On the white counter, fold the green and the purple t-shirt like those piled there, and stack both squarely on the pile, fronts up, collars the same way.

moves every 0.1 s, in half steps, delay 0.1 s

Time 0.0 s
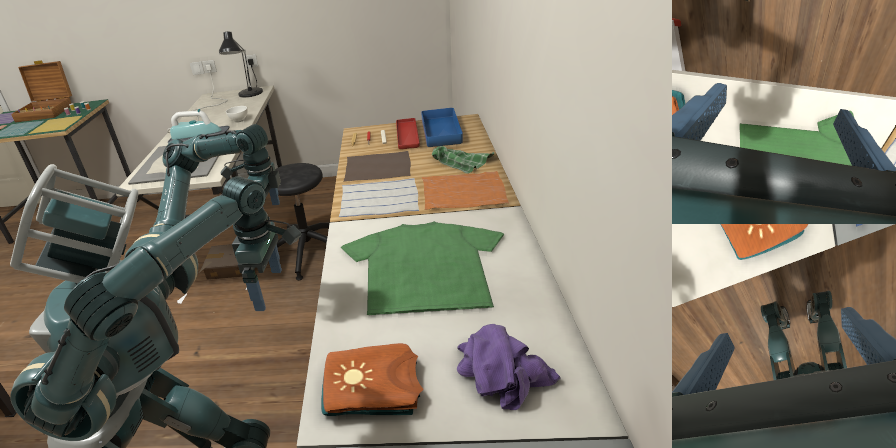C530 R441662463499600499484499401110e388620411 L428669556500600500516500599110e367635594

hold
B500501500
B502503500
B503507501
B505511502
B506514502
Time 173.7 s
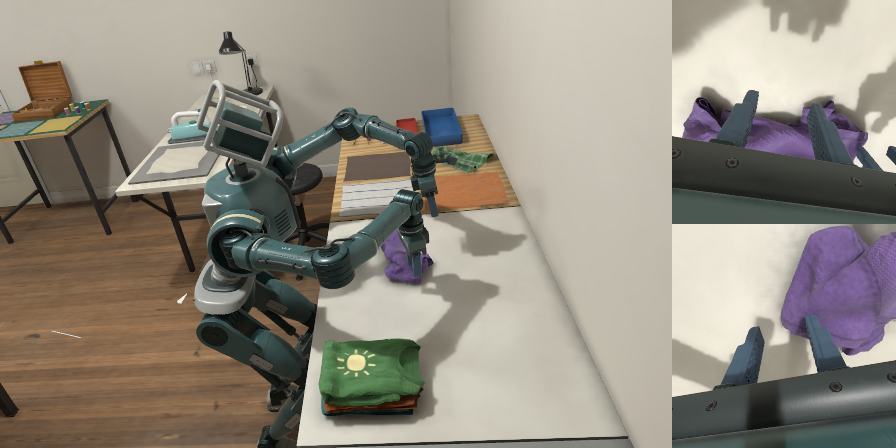C530 R520726551500600500486500599044e472672494 L541705596514599499495500400051e486650655

R503504499500524500500
R501504498500522500497
R503502499500518500497
R503502499500514500500
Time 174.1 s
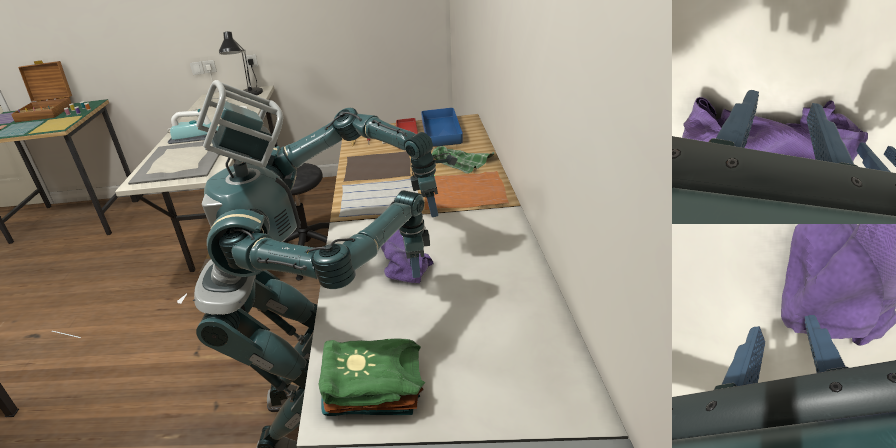C530 R521726551500600500502500600041e472672494 L541705596514599499495500400051e486650655

hold
hold
hold
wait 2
R499508502503500499500
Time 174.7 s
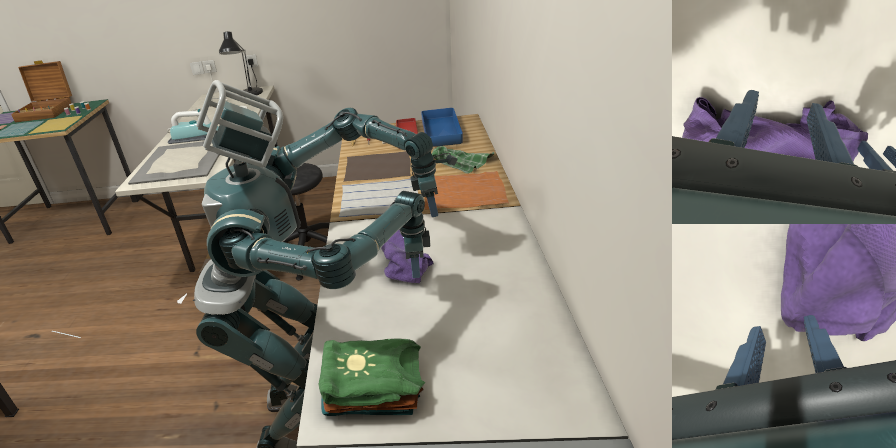C530 R521727551500600500505500600041e472672494 L541705596514599499495500400051e486650655

R499518502504500500503
R500526500506500500500
R499530502509500499500
R499532502509500499500e492510488
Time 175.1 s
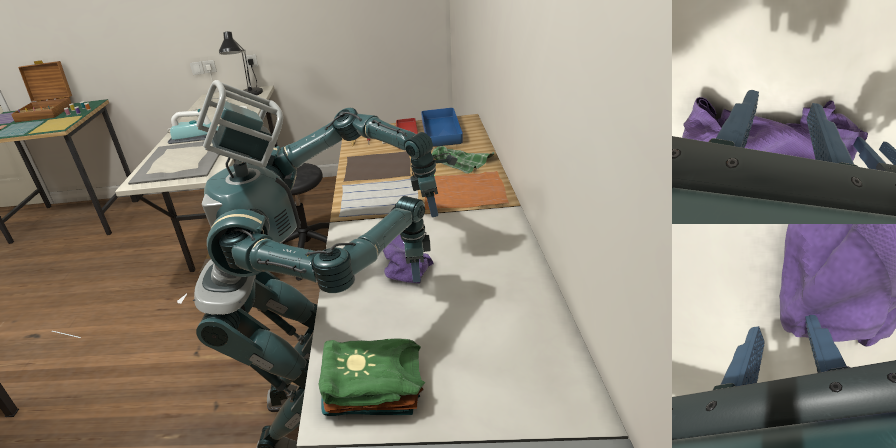C530 R521731551500600504505496600044e471676492 L542705596514599499495500400051e486650655

R499532502509500499500e495512491
R501526503507500499500
R499520502506500500500
R500512500
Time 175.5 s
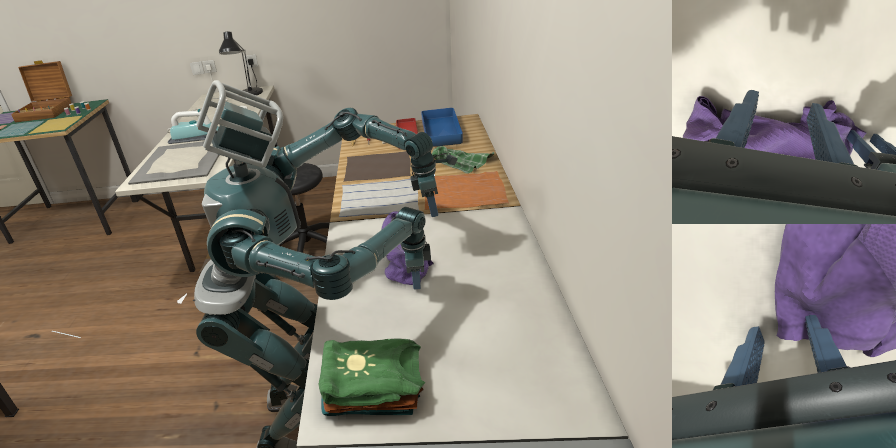C530 R521737551501600510505490599044e470678490 L541705596514599499495500400051e485650655

hold
hold
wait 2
R499502502500500500496
R499502502500500500491
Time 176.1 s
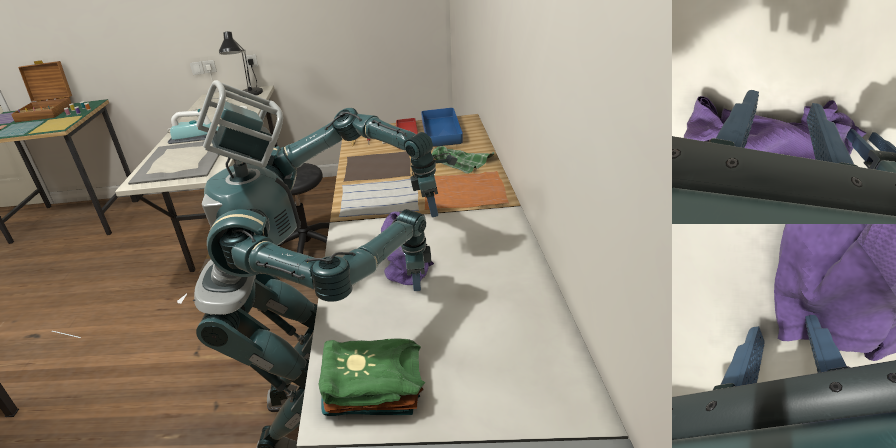C530 R521738551500599511505489599040e470678490 L541705596514599499495500400051e486650655

R500502504
R500500504498500499495
R500500504
R500500504500500500496
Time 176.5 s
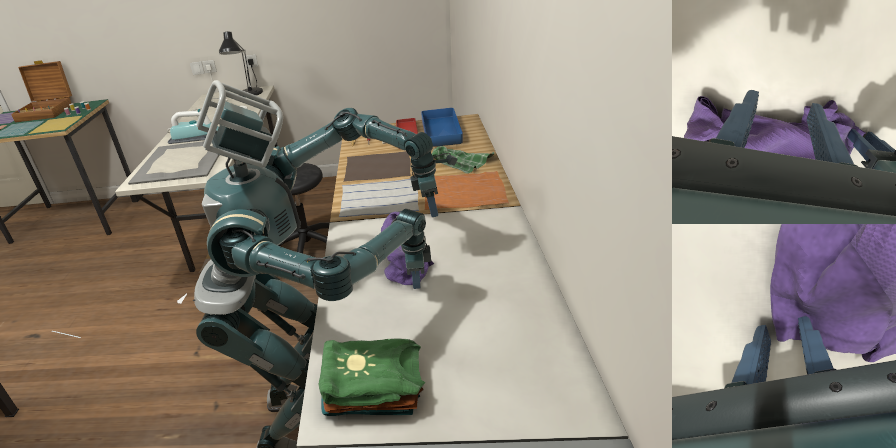C530 R521738552501600510505490599030e470678491 L541705596514599499495500400051e485650655

hold
R500502504500500500495
R500502506
R500500506500500500494
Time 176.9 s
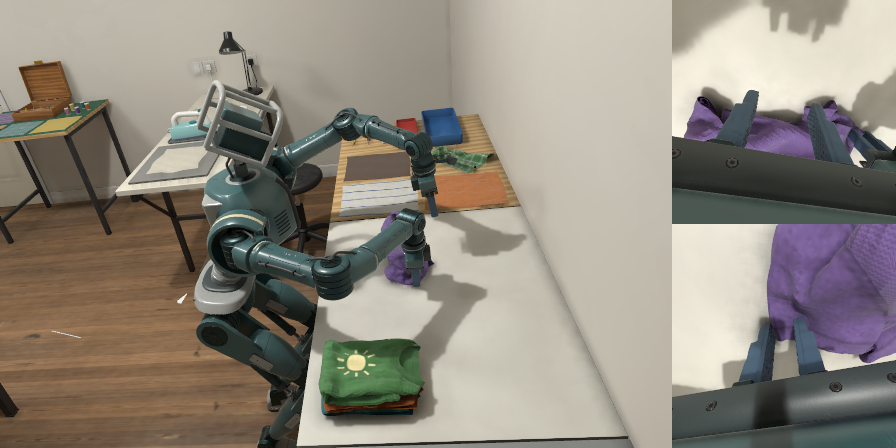C530 R521738553501599510505490599021e471678491 L541705596514599499495500400051e485650655

R500500506
R500500504500500500495
R501502507
R501502507500500500495
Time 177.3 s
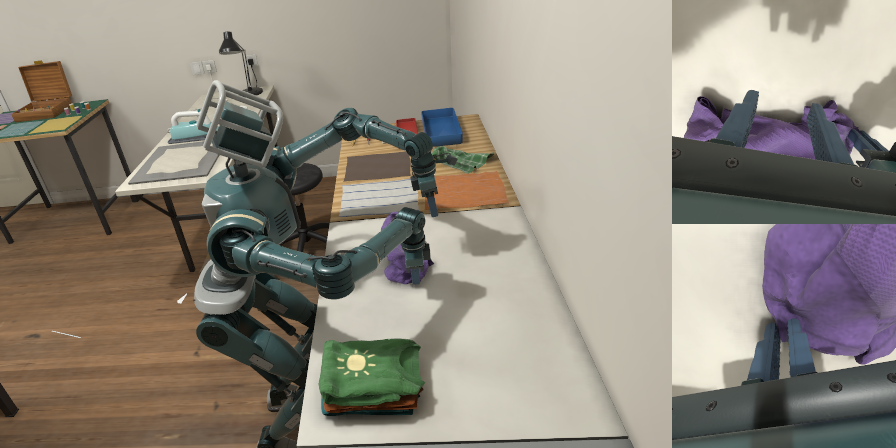C530 R521738555501599510505490599011e471678492 L541705596514599499495500400051e485650655

R501502509500500500495
R501500509
hold
hold
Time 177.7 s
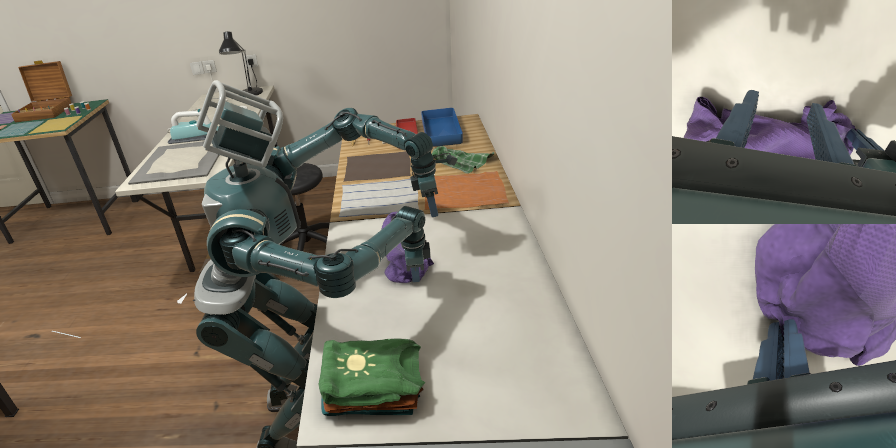C530 R521738556501599510505490599004e472678493 L541705596514599499495500400051e485650655

hold
hold
hold
hold
hold
R500502500
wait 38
R498486499498494499500
R496470500494488500500
R493456501492482499500
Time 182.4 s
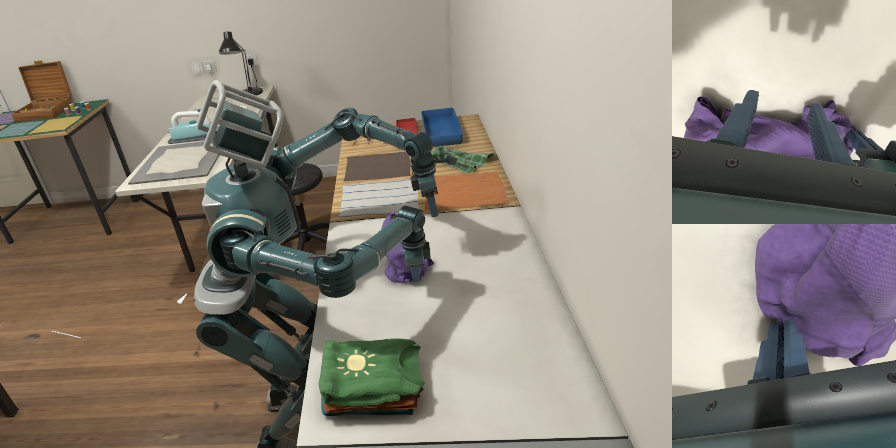C530 R521736556501600509502491600004e472677494 L542705596514599499495500400051e486650655

R493448501492478499500
R494444500492474499500
R492444499489472500500
R491450501492472499500
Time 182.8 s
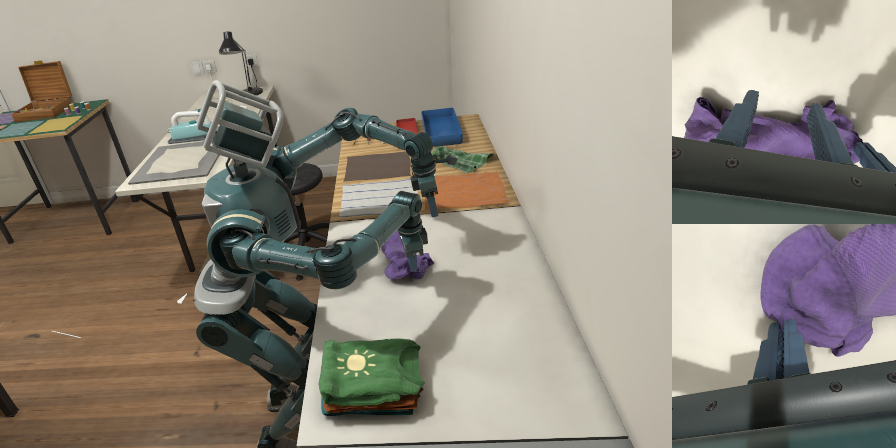C530 R520725556500600503485497599004e473671496 L542705596514599499495500400051e485650655

R491458501496472500500
R490466498497472501500
R488470497500472500500
R486474499500472500500
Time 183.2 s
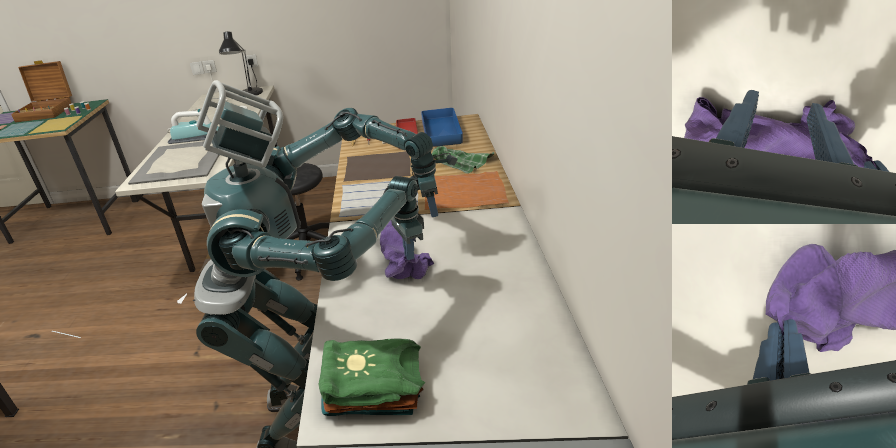C530 R517716556500600500465500594004e472668496 L542705596514599499495500400051e485650655

R484474498499470502500
R483474500499468502500
R481476499499468502500
R479478498499466502500
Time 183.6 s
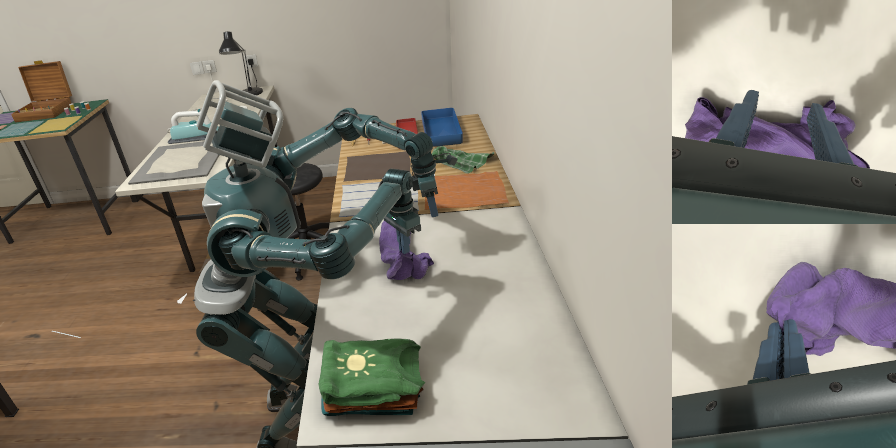C530 R514711556499600500445500583004e471666495 L541705596514599499495500400051e485650655

R479478498501464503500
R477478499501464503500
R477478499501464503500e492488493
R477480497499464502500
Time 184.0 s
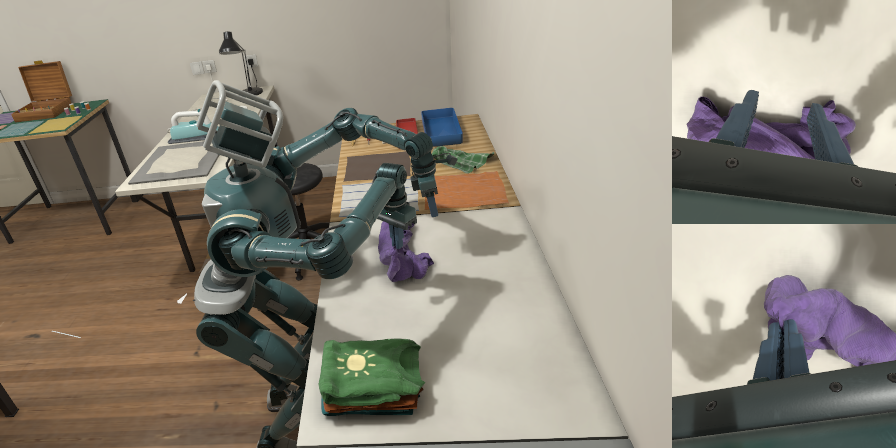C530 R509706556498600500425498566004e470664493 L542705596514599499495500400051e486650655

R475480497501464503500
R475484499501464503500
R473484498501464503500
R473486498501464503500
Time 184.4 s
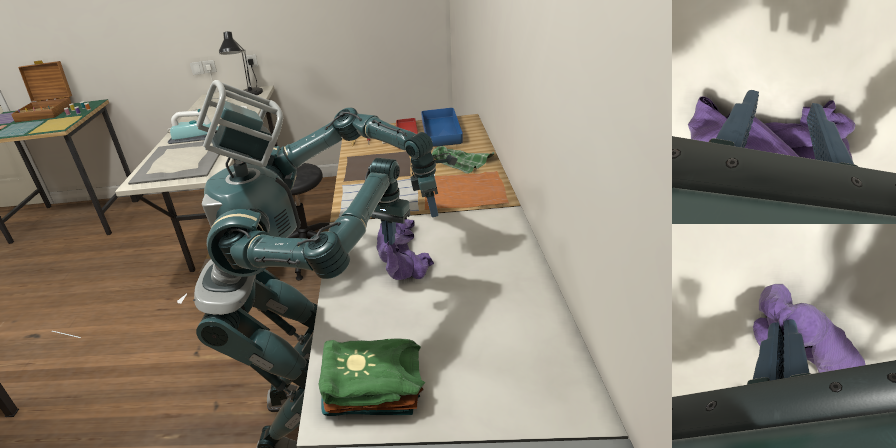C530 R504702555496600500410497544004e469663492 L542705596514599499495500400051e486650655

R474486496501464503500e488486491
R474488496501464503500e485478490
R473490498503464503500e487484490 L500500500
R473492498503466503500
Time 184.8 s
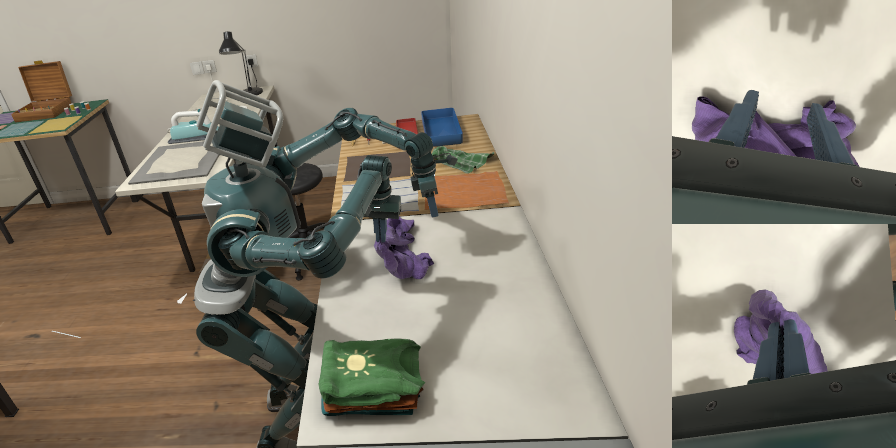C530 R498699555494600500402495518004e466660490 L541705596514599499495500400051e486650655

R474494496503466503500
R475496497503466503500
R475498497503466503500e491492494
R475500497501468503500e487484490
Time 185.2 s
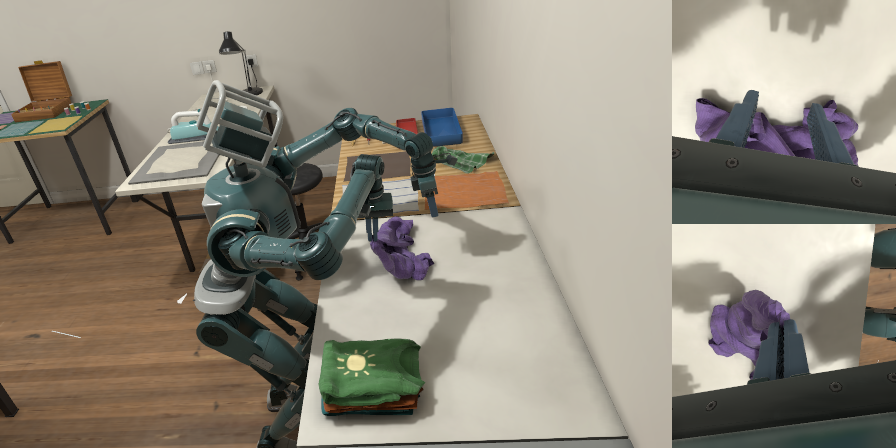C530 R493698554492600501401492493004e464660488 L542705596514599499495500400051e486650655

R474502496503468503500e488490491
R474504496502468505500
R473508493502466505500
R473510493505466504500
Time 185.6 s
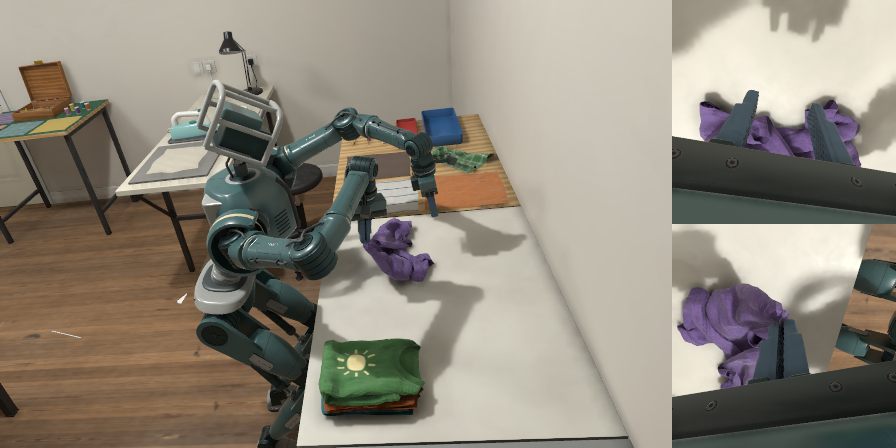C530 R487698553489599500405490469004e463660486 L542705596514599499495500400051e486650655

R470512494505466504500
R470512494504464506500
R471514493504464506500
R471514493506466507500
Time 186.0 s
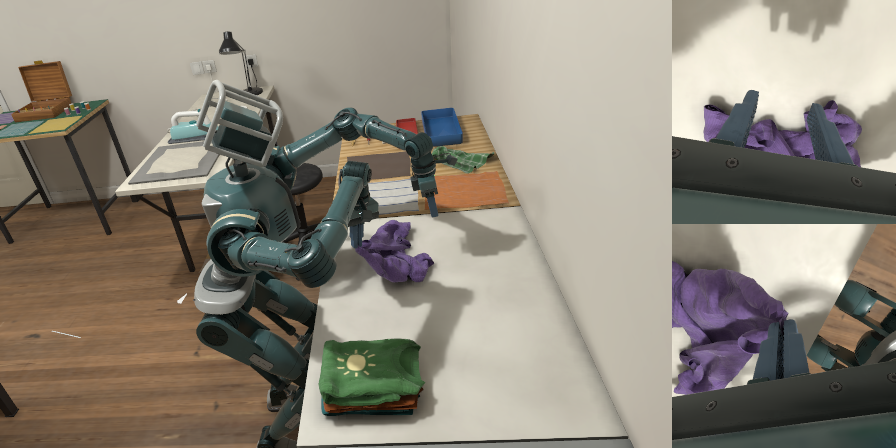C530 R481701552485599500417488445004e461663483 L542705596514599499495500400051e486650655

R469516492506466507500
R469518492507466505500
R468518494507466505500
R469518492506466507500
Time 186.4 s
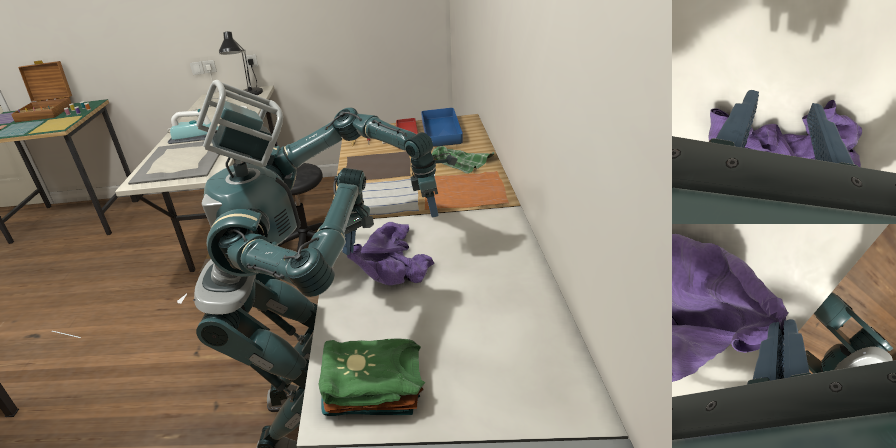C530 R474705550481598501434488426004e459667480 L542705596514599499495500400051e486650655

R469520492506466507500e488512487
R471520493507468505500
R473518493507470505500
R473518493507470505500
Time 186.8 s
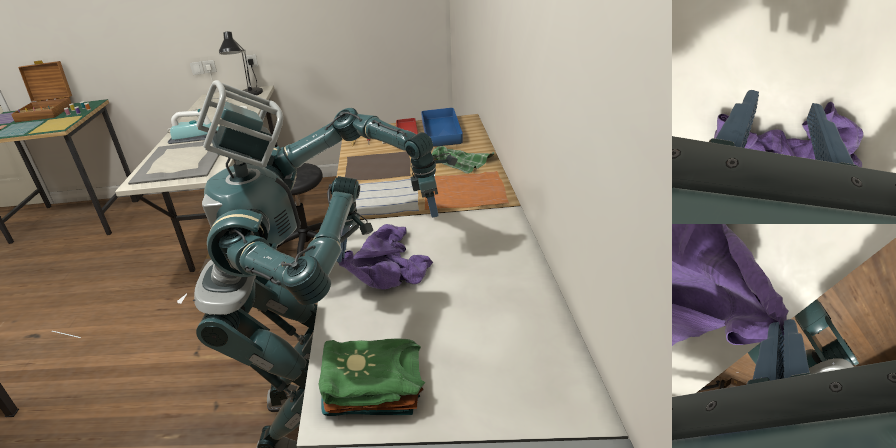C530 R468709549477597501454490412004e457670478 L542705596514599499495500400051e486650655

R473520491507472505500
R475518492507474505500
R477516493507476505500
R478514496507478505500
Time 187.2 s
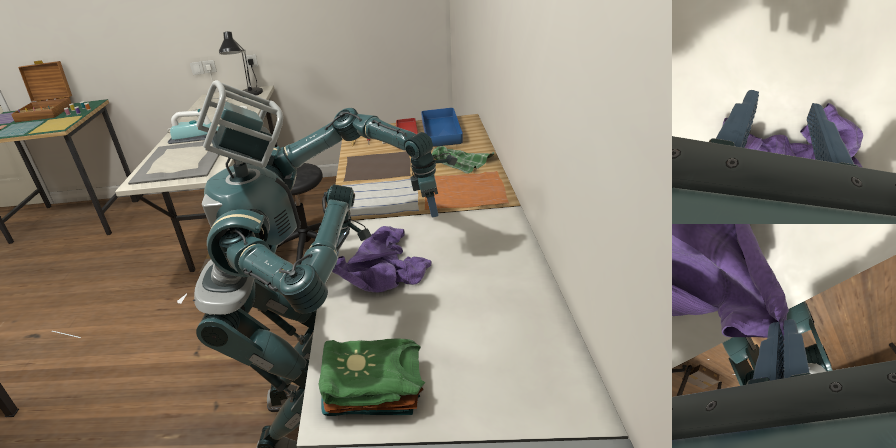C530 R462712547474596501473494404004e455674476 L542705596514599499495500400051e486650655

R479514494507480505500
R483512495505482504500
R484512496505482504500
R486510497504486501500
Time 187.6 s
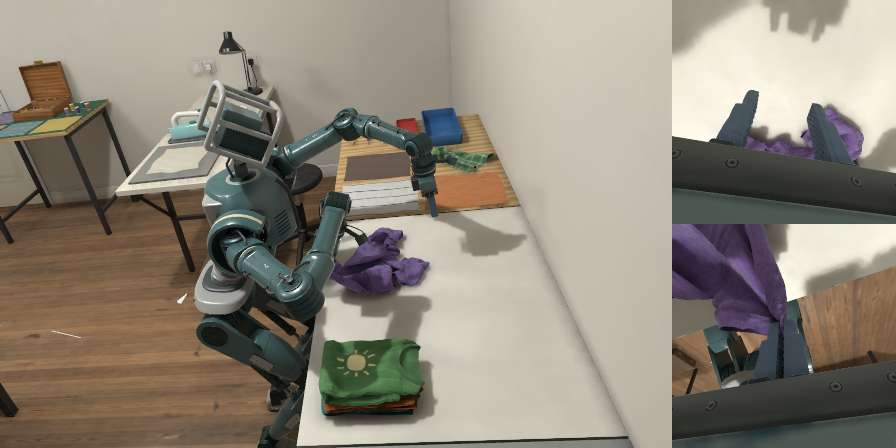C530 R458715546470595501488498401004e453676474 L542705596514599499495500400051e486650655

R489506496504490501500
R494504498502494501500
hold
hold
